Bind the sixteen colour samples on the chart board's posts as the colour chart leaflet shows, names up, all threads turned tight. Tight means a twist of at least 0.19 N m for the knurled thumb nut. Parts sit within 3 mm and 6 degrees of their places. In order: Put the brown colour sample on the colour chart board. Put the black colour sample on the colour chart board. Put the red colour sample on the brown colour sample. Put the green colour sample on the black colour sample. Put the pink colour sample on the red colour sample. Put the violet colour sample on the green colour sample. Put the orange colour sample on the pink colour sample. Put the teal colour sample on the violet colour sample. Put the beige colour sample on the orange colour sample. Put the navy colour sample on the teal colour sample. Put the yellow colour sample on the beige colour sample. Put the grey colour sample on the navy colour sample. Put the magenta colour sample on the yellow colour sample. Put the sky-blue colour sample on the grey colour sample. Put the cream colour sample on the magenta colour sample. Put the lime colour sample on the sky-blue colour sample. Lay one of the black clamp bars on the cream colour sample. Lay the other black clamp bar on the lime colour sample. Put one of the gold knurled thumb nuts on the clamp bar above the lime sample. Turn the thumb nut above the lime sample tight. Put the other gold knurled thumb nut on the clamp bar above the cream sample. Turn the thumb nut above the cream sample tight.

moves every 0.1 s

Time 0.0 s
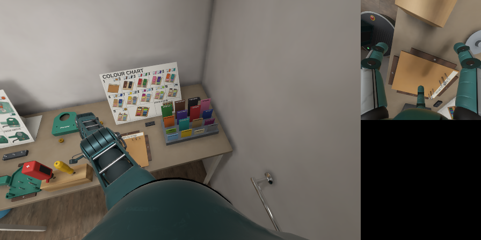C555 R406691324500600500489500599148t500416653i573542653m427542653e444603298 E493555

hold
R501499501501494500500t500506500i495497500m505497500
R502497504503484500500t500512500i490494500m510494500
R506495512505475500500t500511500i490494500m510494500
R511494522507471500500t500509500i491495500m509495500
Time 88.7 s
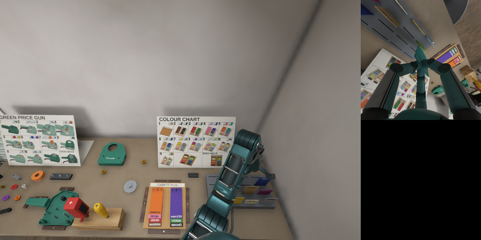C543 R550658333473596503407474475000t500494651i508505653m495503651e517633281 E445543

R467520498514531533500
R464528496511532533500
R462532493507532534500
R460532489504532534500
R459531485501532535500
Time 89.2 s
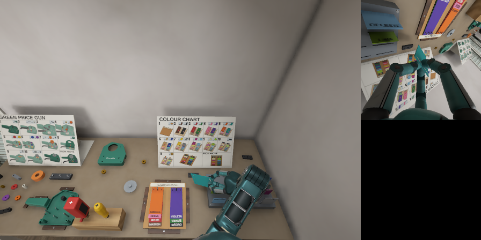C543 R529672331437563545436425517000t500494651i508505653m495503651e514644265 E445543

R459528481498532535500
R459524479495531535500
R459521478493530535500
R459520479492530535500
R460518480492529535500
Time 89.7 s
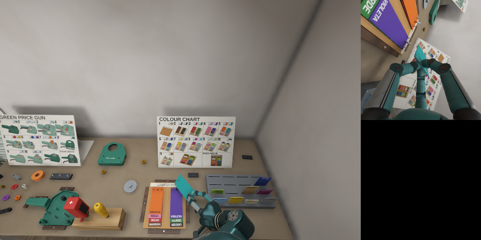C543 R507683321443529577512410543000t500494651i508505653m495503651e495653243 E445543

R461517481492529535500
R463517481492530535500
R470516484492530532500
R478515488492528528500
R487513493493522522500
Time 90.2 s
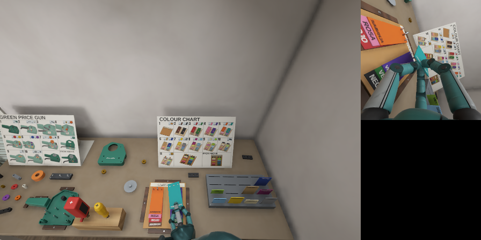C543 R493692314478518596577443528000t500494651i508505653m495503651e473651224 E445543

R494510497495515516500
R499505500497509509500
R500502500499504504500
hold
hold
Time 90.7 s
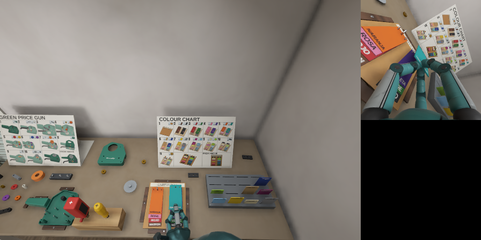C543 R492694313487519597586454520000t500494651i508505653m495503651e469650219 E445543

R500500500
hold
hold
R500501500500501501500
R499503500501502501500
R499504500502502501500
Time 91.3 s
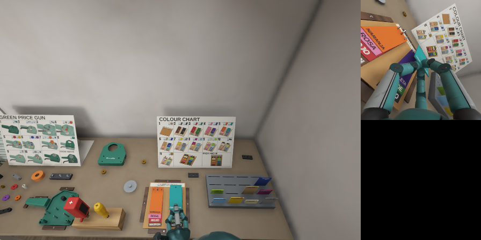C543 R492694313488519598587454519000t500494651i508505653m495503651e469650219 E445543

R500504501502502500500
R500503501
R500504500500501500500
R500505500
R500506500
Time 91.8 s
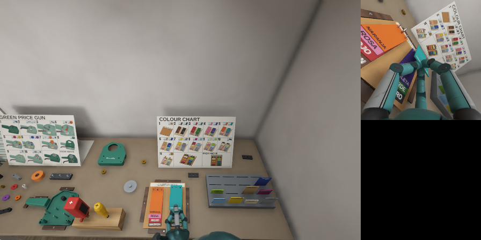C543 R492697313491517598587454516000t500494651i508505653m495503651e469650219 E445543

R500505501
R500505502
R500506501499500500500
R500507501498500499500
R500508501497499498500
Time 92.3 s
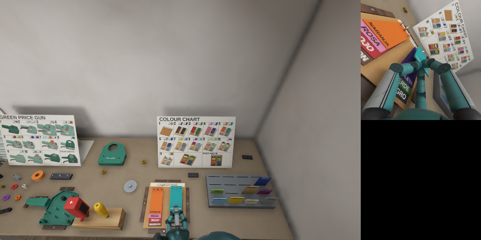C543 R492700314491518598587454517000t500494651i508505653m495503651e471650220 E445543

R500507501497499498500
R500504501
hold
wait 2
Rt500528478
Rt500519486i470482474m526485477
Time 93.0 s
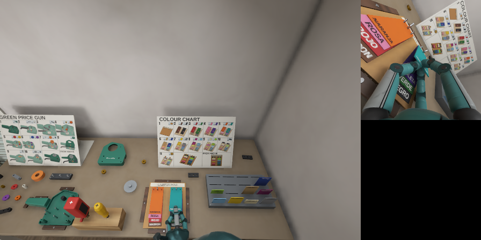C543 R492702314490521597586453519000t500494651i508505653m495503651e471650220 E445543

Rt500500497i492495492m505497494
Rt500485501i509505499m488507501
Rt500485502i512507500m486508502
Rt500486503i513507501m485509503
Ri508504501m492505502
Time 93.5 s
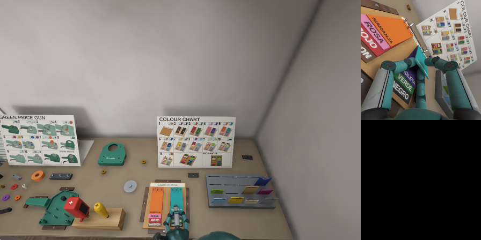C543 R492702314490521597586453519024t500479652i518510652m483510652e471651220 E445543

Rt500498501i502501501m497502501
R500501499
R499500496t500501500m501500500
R497499492
R497497487
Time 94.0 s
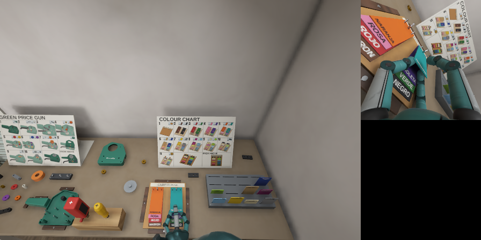C543 R491702312490521597586453519029t500478653i520511653m480512653e470650219 E445543

R497495483
R499490484500498499500
R501487489501495495500
R508485496503486485500
R517486501504477476500
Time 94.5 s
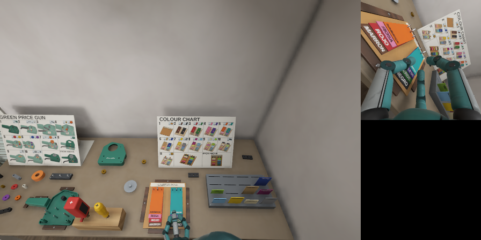C543 R492696306483521596579444526029t500478653i520511653m480511653e465649221 E445543

R529486506505472470500
R539485511505470467500
R547484514505470464500
R550483516505470463500
R551481517504470463500
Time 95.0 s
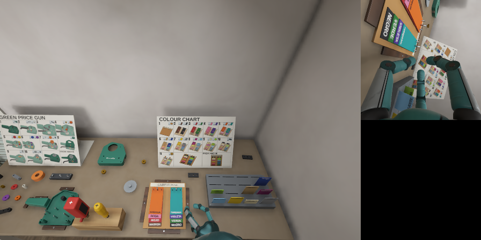C543 R511688310450534580511411545029t500478653i520511653m480511653e487653236 E445543

R551479517502471463500
R551477518501471463500
R552476519499471464500
R553476520497471463500
R553479520495472463500
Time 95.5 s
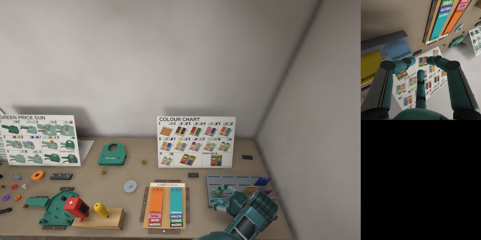C543 R540677319449570550433431528029t500478653i520511653m480511653e510648255 E445543

R552483521493472463500
R551487521491472463500
R550492520490472463500
R547496519489473464500
R540501516488473465500
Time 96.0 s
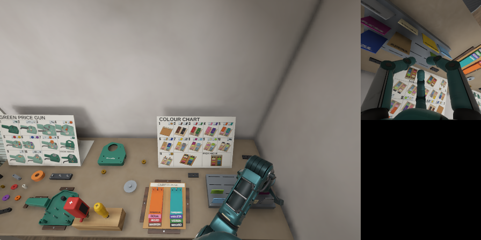C543 R568672329490598517401492488028t500478653i520511653m480511653e517640271 E445543

R531505513488475468500
R518507508490480475500
R507508504493486482500
R501508501496491489500
R499506500497494493500
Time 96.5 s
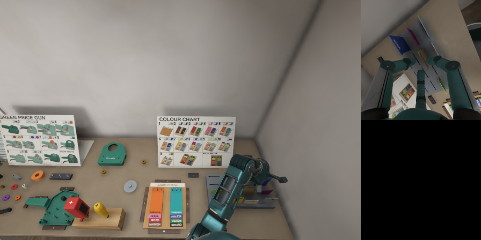C543 R579674333527596503414525455028t500478653i520511653m480511653e512641271 E445543

hold
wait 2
R500500500
hold
hold
R500507500t500506500i495497500m504497500
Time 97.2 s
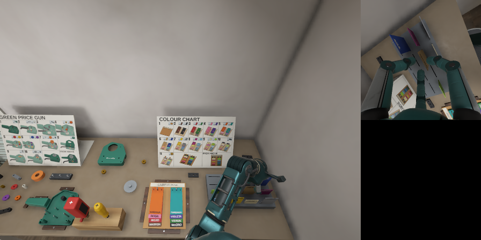C543 R579675333530595503416527452028t500478653i520511653m480511653e511642270 E445543

R500515501
R499519501t500506500i495497500m504497500
R499518501t500506500i494497500m505497500
R499514501t500506500i495497500m505497500
R500509500t500506500i494497500m505497500
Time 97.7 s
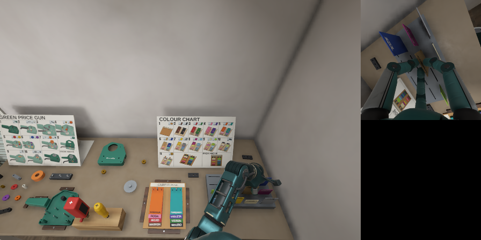C543 R579684333529596502416527452010t500488653i512507653m487507653e510643270 E445543

Rt500506499i494497499m505497499
Rt500506499i494497499m505497499
Rt500501500i499499499m505497500
hold
Rm505497500
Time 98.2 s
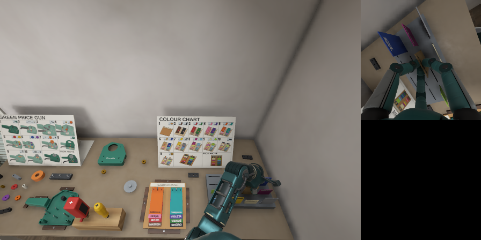C543 R579684333529596503416527452003t500491653i511506653m492504653e510643269 E445543

R500498500t500509496i488493494m508495495
R500490500t500521487i473484481m523487481
R499479500501501501500t500531478i462478465m534480465
R497472500504506508500t500532475i460477460m536479461
R493470499508513517500
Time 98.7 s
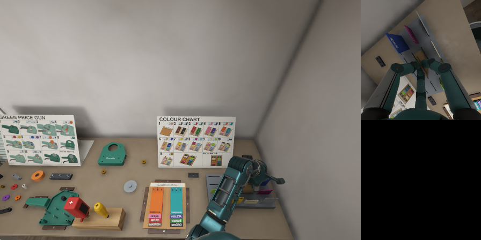C543 R578675333522597505412522459000t500494651i508505652m495503651e512642271 E445543

R478473499512520526500m535480463
R461481498515524533500
R448490496514525536500
R441497495511525536500
R438505494508525536500
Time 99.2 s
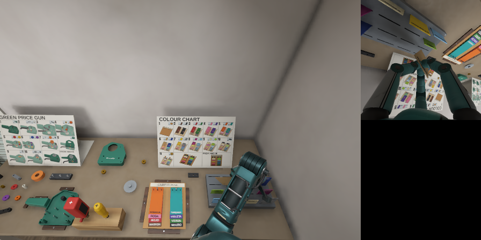C543 R552668332472591530405470501000t500494651i508505652m495503651e515641270 E445543

R438511493506524534500
R439517493505524533500
R440521493504523532500
R440524492502523532500
R439524491501523532500
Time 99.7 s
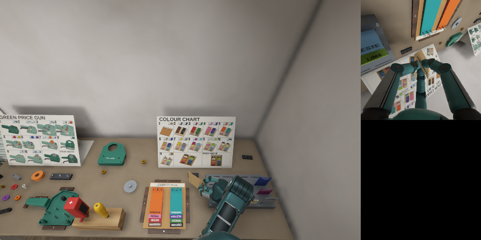C543 R519677329445562556444423531000t500494651i508505652m495503651e504649256 E445543

R439524490500523533500
R439523489498524534500
R438522488496524535500
R438520487494524536500
R439518485492525539500
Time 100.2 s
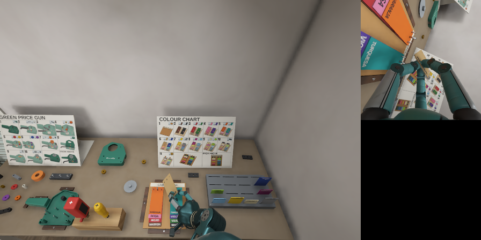C543 R487687324446531578517413546000t500494651i508505652m495503651e486653234 E445543

R443517483491526539500
R453516484490526538500
R465514486490524535500
R480511490491520528500
R491509494493515520500
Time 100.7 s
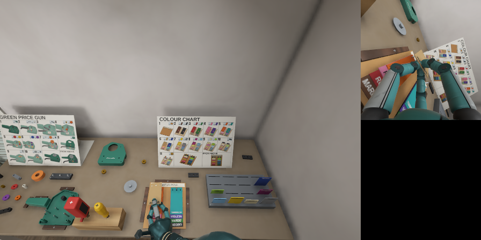C543 R469693319469519593578449536000t500494651i508505652m495503651e479650215 E445543

R497506498496509511500
R499504499498504505500
hold
hold
hold
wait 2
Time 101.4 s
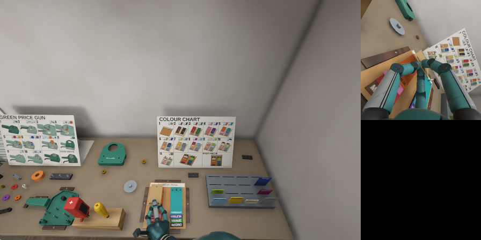C543 R468695318473519594584456533000t500494651i508505652m495503651e479650212 E445543

R500504500
R500508500501500501500
R500508500
R500507500
R500505501
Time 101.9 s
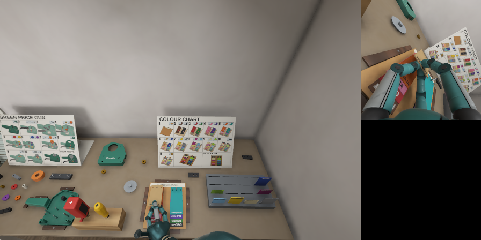C543 R468698318473518595584457533000t500494651i508504652m495503651e479650214 E445543

R500505501
R500505501498499498500
R501505501496499497500
R501505501496500497500
R500505501496500497500
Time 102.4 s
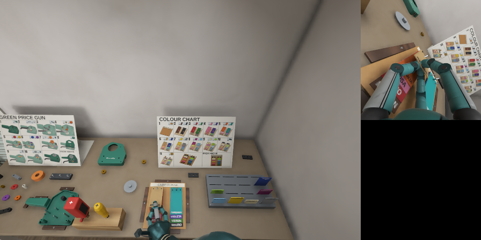C543 R468701319473523593582455535000t500494651i508505652m495503651e480651215 E445543

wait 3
Rt500527480i465480466m532482468
Rt500511491i481489484m516491485
Rt500491499i503502497m495503498
Rt500484501i511506500m486508501
Rt500483502i512507501m485508502
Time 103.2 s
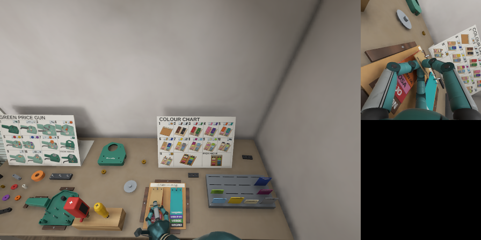C543 R468701319473525593582455536007t500487650i511506650m491505649e480651215 E445543

Rt500488502i511506502m487508503
Rt500496501i504503501m495503501
Rt500500501m499500501
R499500498t500502500
R498500493
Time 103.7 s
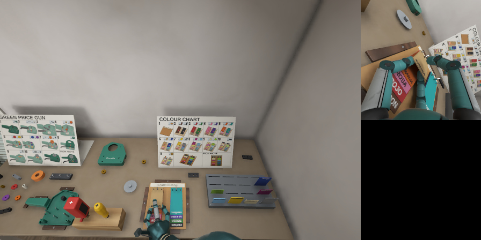C543 R468701318473525593582455536030t500477653i520512652m480512653e480650214 E445543

R497498487
R498496482i499500500
R499493481500499499500
R499488485501497497500
R504484493503492490500
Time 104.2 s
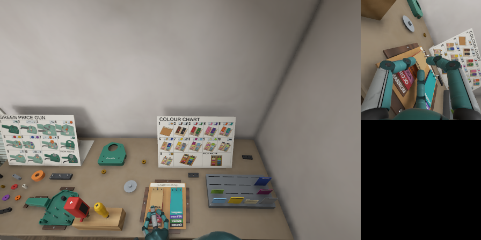C543 R467698310471525592580453537028t500478652i519511652m480511653e476648208 E445543

R513482500506484479500
R527480508509479470500
R542479515510478464500
R552480520510479463500
R556481522510479464500
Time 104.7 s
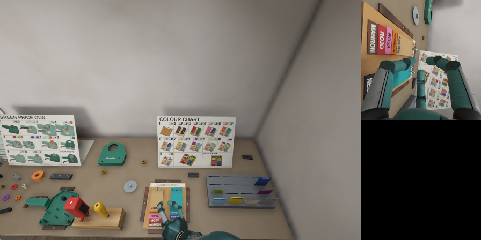C543 R484688314455532584528416547028t500478652i519511652m480511653e476651220 E445543

R557483523509479466500
R557484523507480467500
R558484522506480467500
R558485521504480468500
R559486519502481469500
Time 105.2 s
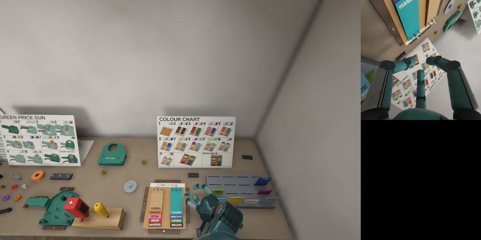C543 R514680325450551570458415533028t500478652i519511652m480511653e493653243 E445543

R559487518500481470500
R559487516499481471500
R559487515497481471500
R559489513495482471500
R559489513493482472500
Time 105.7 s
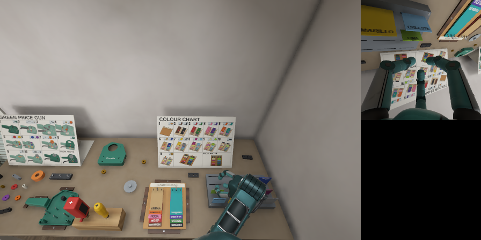C543 R546674333463577551414451511028t500478652i519511652m480511653e510646261 E445543

R559490513492482473500
R560491513491482472500
R559493514490483472500
R558495515489484473500
R556498515487483473500
